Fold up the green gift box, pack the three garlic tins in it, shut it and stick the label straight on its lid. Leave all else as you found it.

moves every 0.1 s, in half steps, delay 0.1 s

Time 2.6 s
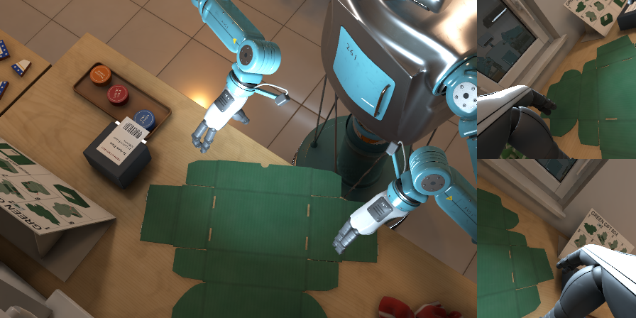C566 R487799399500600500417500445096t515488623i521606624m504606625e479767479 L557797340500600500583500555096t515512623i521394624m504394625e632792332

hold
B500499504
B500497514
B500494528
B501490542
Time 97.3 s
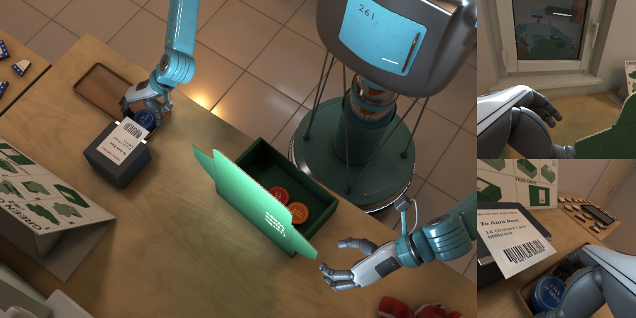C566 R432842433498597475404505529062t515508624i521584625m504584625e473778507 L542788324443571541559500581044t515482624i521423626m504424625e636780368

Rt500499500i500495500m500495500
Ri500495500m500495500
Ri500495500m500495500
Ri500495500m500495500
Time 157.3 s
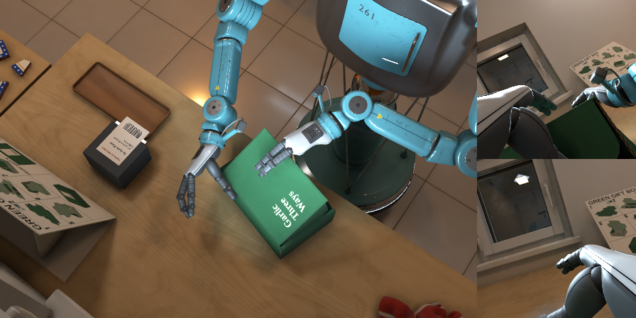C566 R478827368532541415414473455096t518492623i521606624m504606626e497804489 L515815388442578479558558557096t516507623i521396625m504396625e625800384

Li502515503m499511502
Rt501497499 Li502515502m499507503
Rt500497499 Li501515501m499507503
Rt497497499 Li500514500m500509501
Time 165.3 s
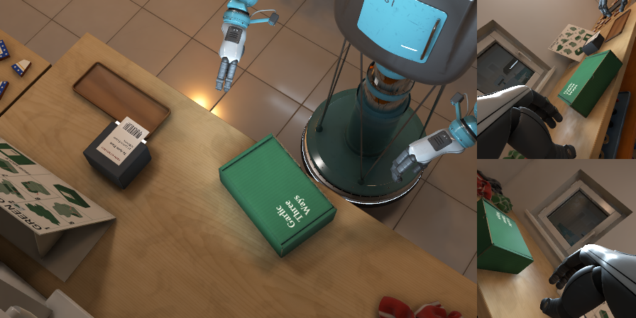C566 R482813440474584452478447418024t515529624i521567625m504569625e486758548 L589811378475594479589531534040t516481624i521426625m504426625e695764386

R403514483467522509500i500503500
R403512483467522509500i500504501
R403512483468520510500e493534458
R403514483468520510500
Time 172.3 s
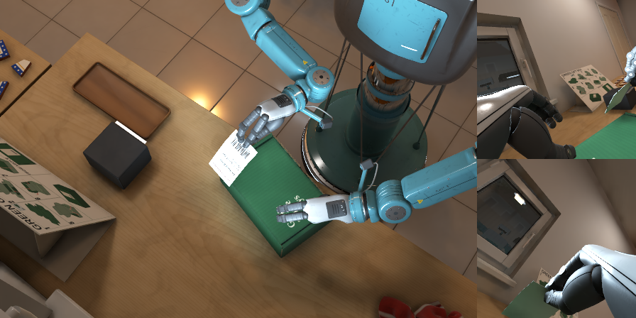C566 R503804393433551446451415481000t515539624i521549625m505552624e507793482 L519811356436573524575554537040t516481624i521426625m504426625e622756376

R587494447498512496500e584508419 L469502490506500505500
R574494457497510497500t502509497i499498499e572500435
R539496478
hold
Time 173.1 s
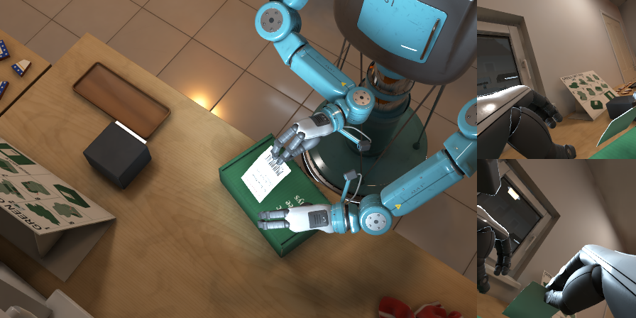C566 R518803384430551450448416486000t515539624i520549625m505552624e520794470 L513811354434570528574556538040t516481624i521426625m504426625e617759379

R500526500498496499500
R502532501498496499500
R504532501500496500500
R509530505500498500500
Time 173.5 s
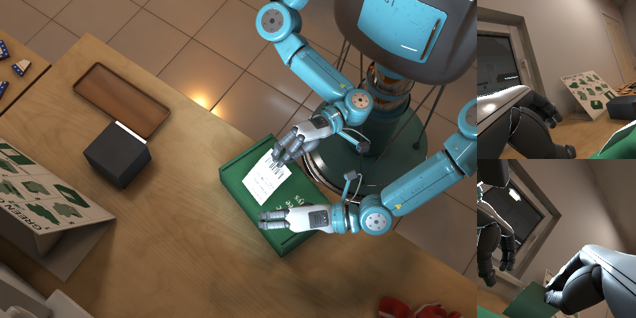C566 R519808384432551448448416485000t515539624i520549625m505552624e521795471 L513811354434570528574556538040t516481624i521426625m504426625e617759379

R512524510
R514524511
R515526510
R512528507
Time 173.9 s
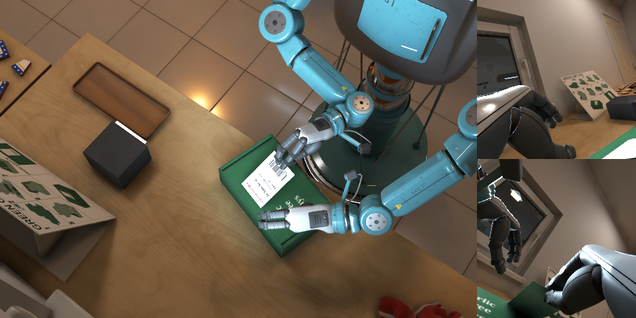C566 R521813386432551447448416485000t515539624i520549625m505552624e523798472 L513811354434570528574556538040t516481624i521426625m504426625e617759379

R511528506 L498502506
R506526505 L484510529
R505522504 L468522554e498528506
R503520503 L460526568
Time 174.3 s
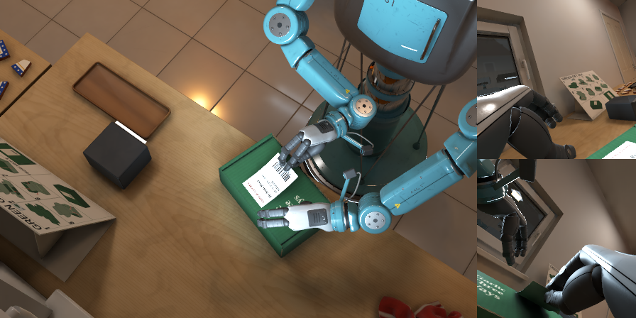C566 R523819387432551447448416485000t515539624i520549625m505552624e526801473 L512812356434570528574556538040t516481624i521426625m504426625e617759379

R503518503e504500498 L461528566
R502510501 L467528556
L474530541
L487526523
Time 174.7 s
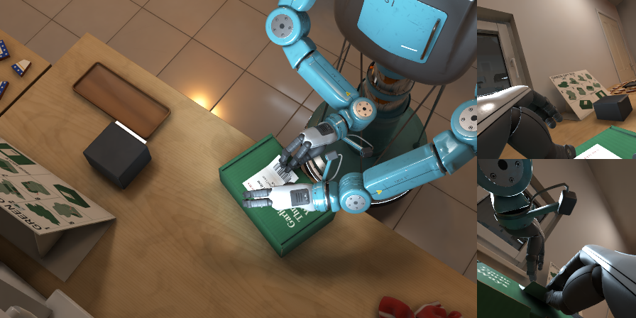C566 R524823387432551447448416485000t515539624i520549625m505552624e527801473 L503819371434570528574555538040t516481624i521426625m504426625e613768383

L496520507
L500516500
L501514498t499500500
L500512500
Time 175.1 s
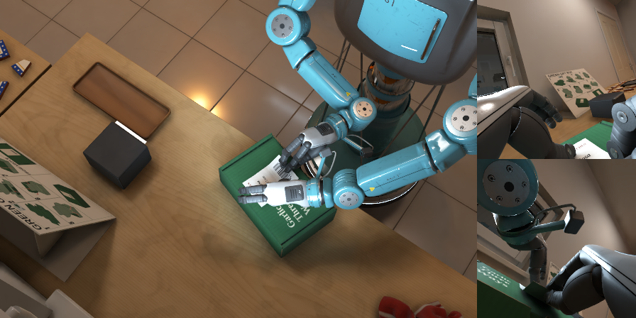C566 R524822387432551447448416485000t515539624i520549625m505552624e527801473 L502822372434569528574556538038t517479624i521426625m504426625e612771385

Rt503509497i500499499 Lt497503501
Lt496504501
Lt496506501
Lt495507501
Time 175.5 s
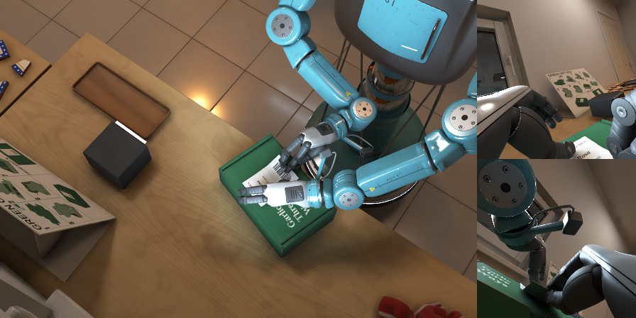C566 R524822387432551447448416485000t515539624i520549625m505552624e527801473 L502822372434569528574556538036t518477624i521426625m504426625e612771385

Rt501505499i500499500m500499500
Rt499500500i500501500m500499500 L500510500t494508501
Rt500499500m500501500 Lt494509501
Rt500498500i500502501m500502500
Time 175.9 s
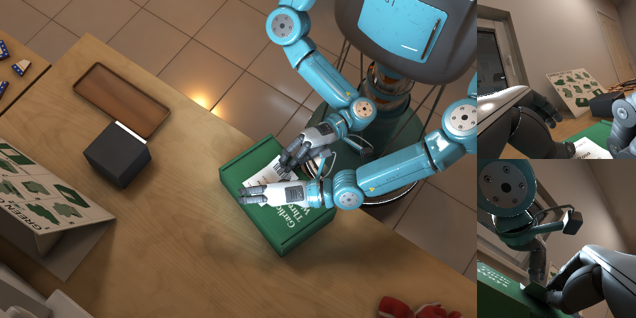C566 R524822387432551447448416485000t515538624i521549625m505553624e527801473 L502822372434569528574556538036t517477624i521426625m504426625e612771385

Rt500498500i500504501m500503500 Lt493510500
Rt500498499i500506501m500503500
Rt500491500i500511500m500509500 Lt493511500
Rt500487500i500513500m500510501 Lt493511500
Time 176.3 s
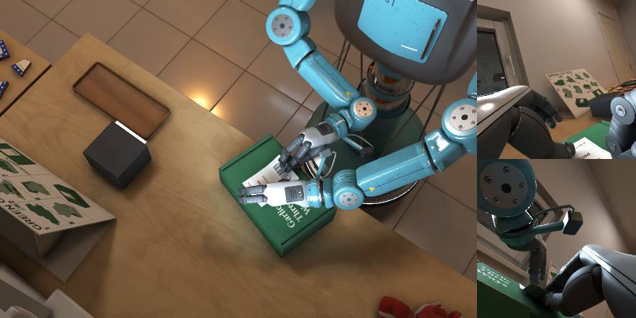C566 R524822388432551447448416485003t515535624i520550625m505556624e527801473 L502822373433569528574556538037t516478624i521426625m504426625e612771385

Rt501487500i501514500 Lt493512501
Rt501490500i501510500m499504501
Lt492512501
Lt492512500
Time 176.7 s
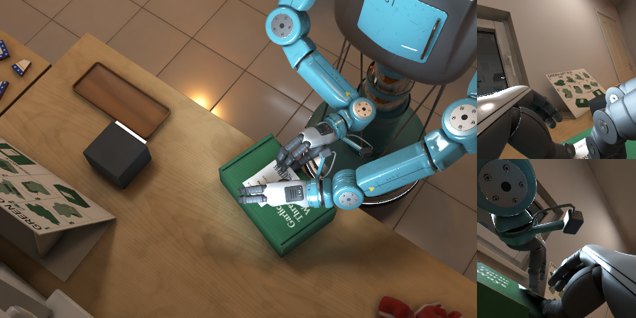C566 R523822387432551447448416485026t515525624i521566626m504565625e526801473 L502822372433569528574556538038t516479624i521426625m504426625e612771385

Rm500501500 Lt492513500
Rt501494501 L501514498
hold
R504502501 Lt492514500
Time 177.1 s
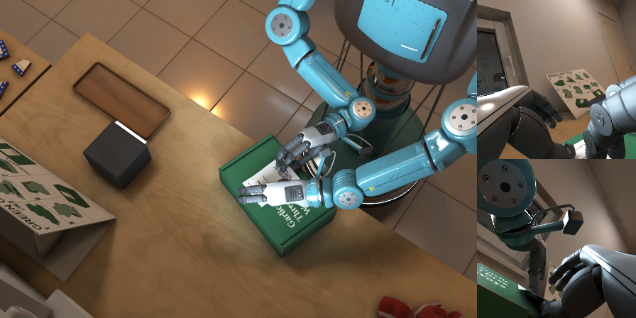C566 R523822387432551447448416485028t515524624i521567625m504566625e526801473 L502822373433569528574556538038t516479624i521426625m504426625e612770385

R504500501
R504498501
R507494504t501497501
R514492509 Lt492515499
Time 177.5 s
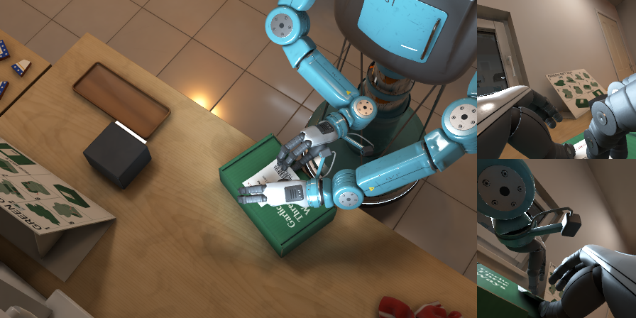C566 R524821388432551447448416485031t516521624i521567625m504566625e526801473 L502822373433569528574556538038t516479624i521426625m504426625e612771385

R520486516t500503500e507514514
R526482522t499507500e511522522
R509474536e496526536 L506508499
R477466556t499505500e472530565 L509496502t492515500
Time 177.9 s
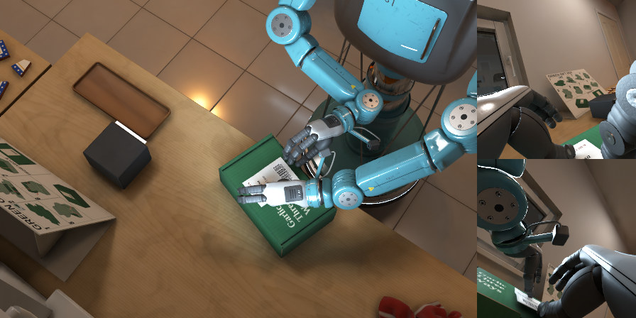C566 R529818392433551447448416485027t516524625i521567625m504566625e527805478 L502822373433569528574556538039t515480624i521426625m504426625e612770384

R448460573e459532591 L516490508
R435460579e459528601 L529492518
R433460579e451510594 L535500524t498507500
R433460579e442492584 L535506521t500503500
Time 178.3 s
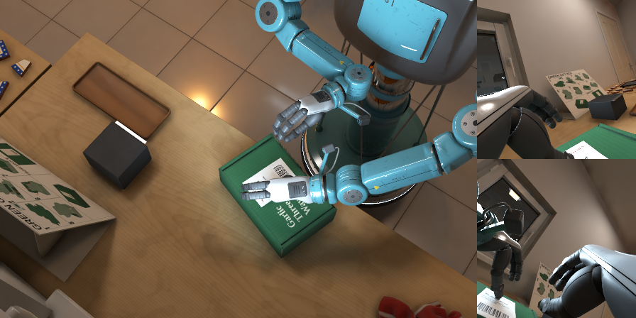C566 R518810407433552447448416484024t515527625i521567625m504566625e518810497 L506820375434570527574556538049t509490624i521426625m504426625e621772380

R446468562e449484562 L524514515t502500501
R473486530 L514520509t503499501
L506522505t503500501
R498502499 L502524504t503501500
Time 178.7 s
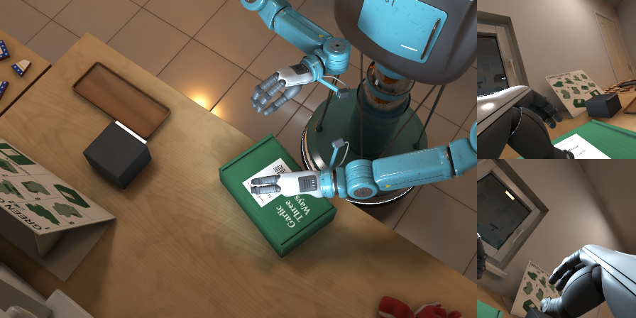C566 R510804417433551447448416485024t515527625i521567625m504566625e511808505 L510821377433570527574556538043t511483625i521426625m504426625e626776380

L497522503t502503500
Lt501505500
L499506504
L505494507
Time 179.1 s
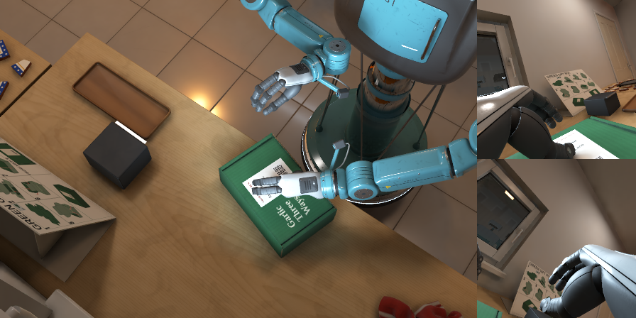C566 R510804418432551447448416485024t515527625i521567625m504566625e511808505 L510822377434570528574556538037t516478624i521426625m504426625e625776380

R501500498 L513488513t498508501
L525486520
L532492524t500499500
L533504519t500496500
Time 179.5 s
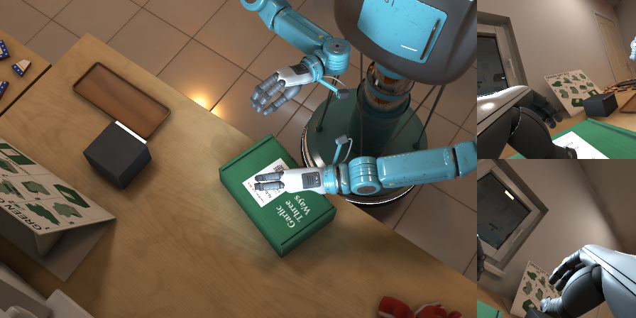C566 R510805417432551447448416485024t515527625i521567625m504566625e511808505 L513820381434570528574555538045t515486625i521426625m504426625e634784381

L524512515
L511514509t500497500
L503514503
L500516500
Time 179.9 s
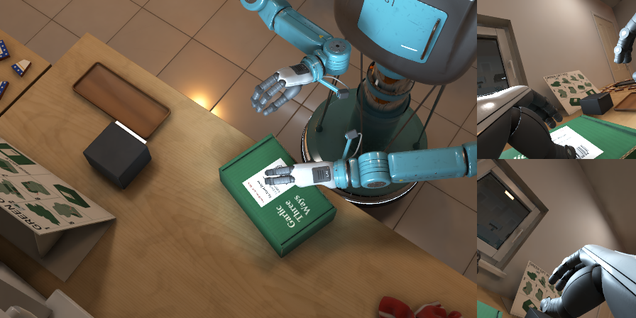C566 R510804417432551447448416485024t515527625i521567625m504566625e511808505 L518822383434570527574556538039t515480625i521426625m504426625e638789383

L500516500t499501500
Lt498503500
Lt497505500
Lt496507500
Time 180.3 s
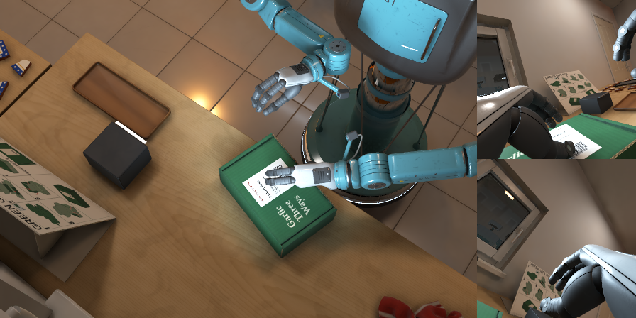C566 R510805417432551447448416485024t515527625i521567625m504566625e511808505 L518823383434569528574556538035t517476623i521426625m504426625e637788383

hold
Lt496508501
Lt495509501
Rt500498500i500502500m500502500 L498504499t495512501i500497500m500497500
Rt500492500i500507500m500508500 L500482497t495520500i500492500m500491500
Rt500487500i500513500m500513500 L505458491t494526499i500489500m500488500
Rt500486500i500513500m500513500 L517452476t496522498i500491500
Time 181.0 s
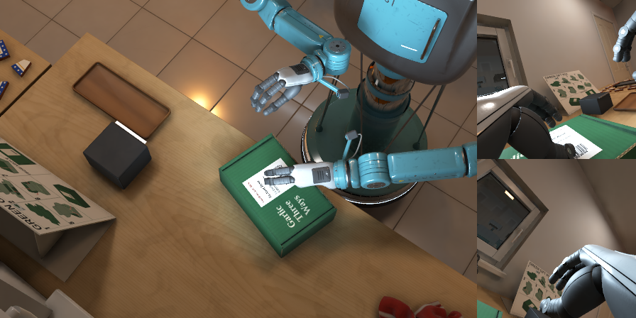C566 R510805417432551447448416485034t515523625i521571625m504572625e511808505 L518820383434570528574555538054t514489624i521421626m504420625e639788383

L526456459t501503500
L532460446t503493501m500499500
L539458434t503491501
L548454423
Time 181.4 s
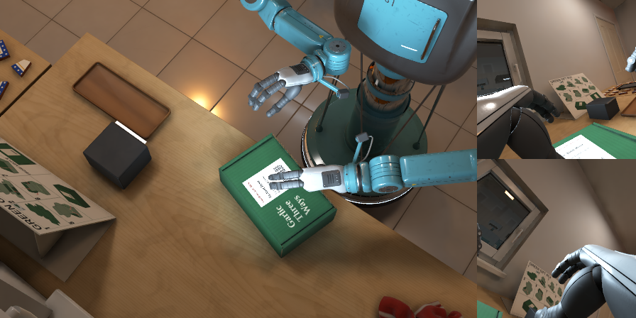C566 R510805417432551447448416485056t515511625i521582625m504582625e511808505 L523811374434570527574556538068t514497624i521414625m504414625e642768373

L554452415
L554454418t501499500
L538468444
L516488477
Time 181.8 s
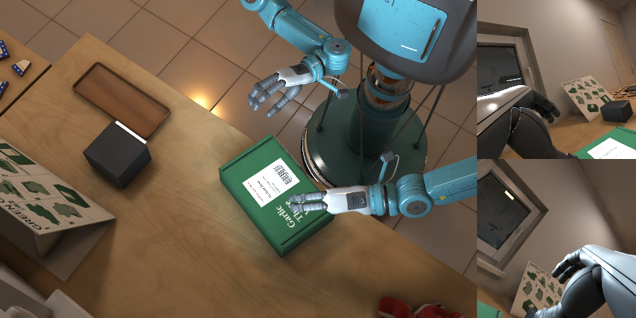C566 R510805417432551447448416485056t515511625i521582625m504582625e511808505 L534801357433569527574556538065t515493624i521414625m504414625e644749370

hold
hold
hold
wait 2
L497500500
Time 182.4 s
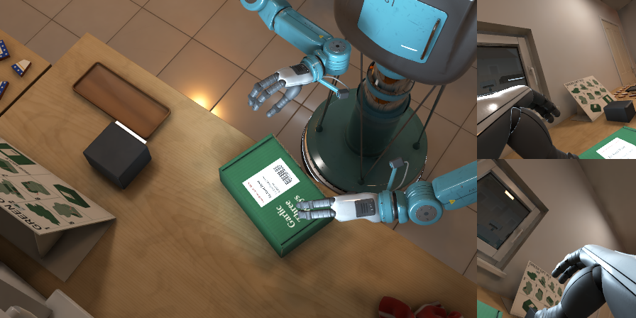C566 R510805417432551447448416485056t515511625i521582625m504582625e511808505 L535801356434570528574556538064t515493624i521414625m504414625e644748370

hold
hold
hold
hold
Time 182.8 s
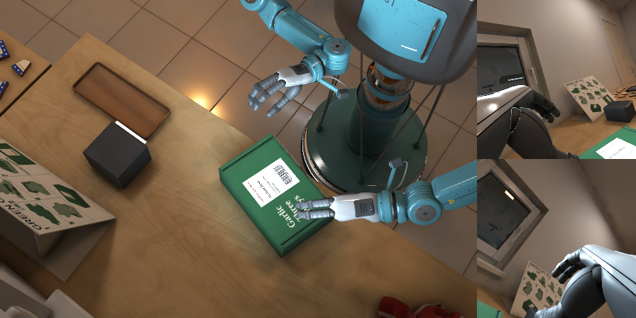C566 R510805417432551447448416485056t515511625i521582625m504582625e511808505 L535801356434570528574556538064t515493624i521414625m504414625e644748370

hold
hold
hold
hold
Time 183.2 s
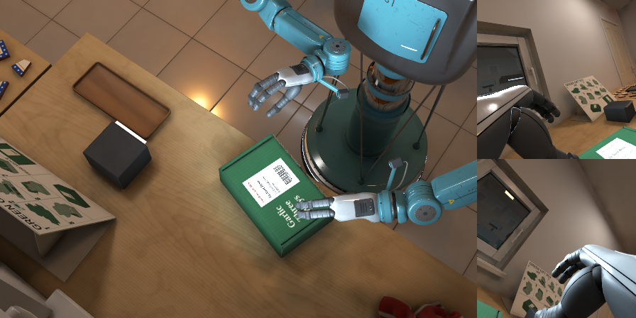C566 R510805417432551447448416485056t515511625i521582625m504582625e511808505 L535801356434570528574556538064t515493624i521414625m504414625e644749370

hold
hold
hold
hold
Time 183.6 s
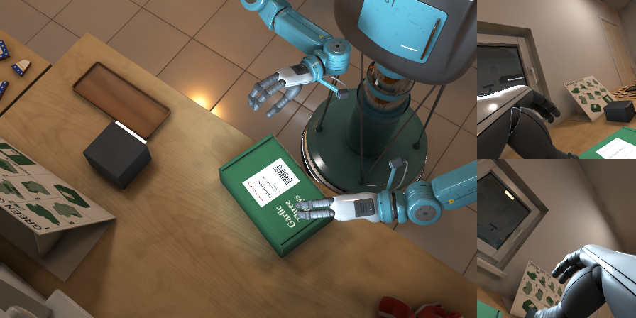C566 R510805417432551447448416485056t515511625i521582625m504582625e511808505 L535801356434570528574556538064t515493624i521414625m504414625e644749370

done
